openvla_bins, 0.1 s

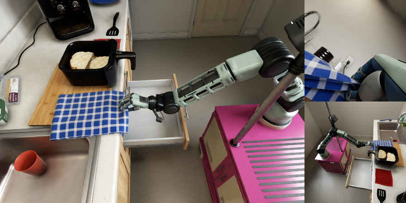R -131 32 769, -87 37 34, -49 -51 -71, 7, tips 13 26 105, 18 45 106, 4 46 106, -10 46 103, -23 49 91. Camera 1543, -1 -62 -78

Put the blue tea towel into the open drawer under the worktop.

128 128 128 128 128 128 0 128 130 128 128 127 127 128 126 128 128 127 128 128 127 128
